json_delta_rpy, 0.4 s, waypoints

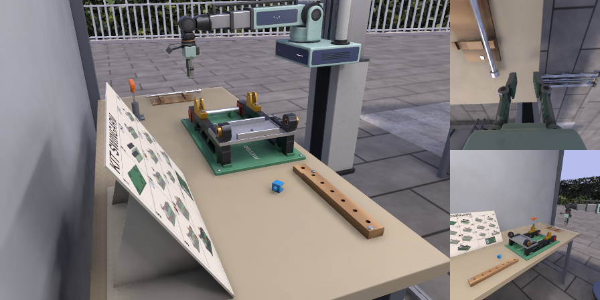R 659 -5 886, -1 0 -100, -1 -100 0, 32. Base. Camera 1019 1575 1237, -28 -86 -43, -95 33 -3

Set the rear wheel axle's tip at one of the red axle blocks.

{"arm": {"position": {"x": 13.7, "y": 10.8, "z": 4.0}, "grip": 0.30}, "base": {"forward": 0.1, "left": -0.4, "turn_left": 0.0}}
